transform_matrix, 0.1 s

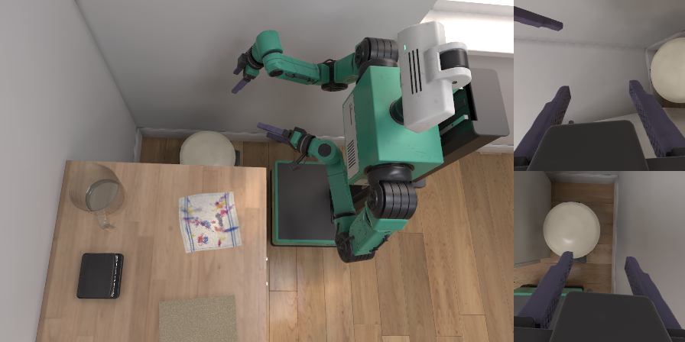R 436 -269 822, 37 -2 -93, -6 -100 0, 62. L 332 -101 802, 77 -46 -44, -49 2 -87, 70. Camera 479 402 1933, -10 -30 -95, -99 -1 10
right matrix: 0.929 -0.060 0.366 0.436 -0.056 -0.998 -0.020 -0.269 0.367 -0.002 -0.930 0.822; gripper: 0.062
left matrix: -0.416 -0.488 0.767 0.332 -0.885 0.023 -0.465 -0.101 0.209 -0.873 -0.442 0.802; gripper: 0.070

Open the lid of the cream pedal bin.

right matrix: 0.929 -0.059 0.366 0.437 -0.056 -0.998 -0.020 -0.270 0.367 -0.002 -0.930 0.802
left matrix: -0.416 -0.488 0.767 0.333 -0.885 0.024 -0.465 -0.101 0.209 -0.872 -0.442 0.781
